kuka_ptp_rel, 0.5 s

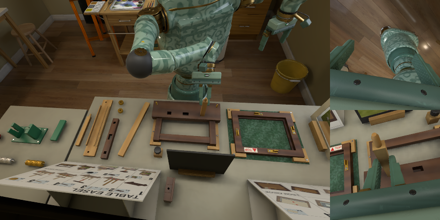R joints 108 31 -106 135 107 -140 5, 453 -173 994, 63 -36 -68, -49 -87 0, 17. L joints 121 67 -94 139 146 -115 111, 327 251 1044, 0 0 -100, 0 -100 0, 110. Torso joints 291. Base. Camera 821 -455 1584, -56 17 -81, 39 92 -8

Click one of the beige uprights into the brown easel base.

R: PTP_REL {A1 -0.18, A2 -0.35, A3 -0.23, A4 -0.22, A5 -0.23, A6 0.08, A7 0.19}
R: GRIP(0.0)
L: PTP_REL {A1 0.00, A2 0.02, A3 0.00, A4 -0.10, A5 0.03, A6 -0.04, A7 -0.09}
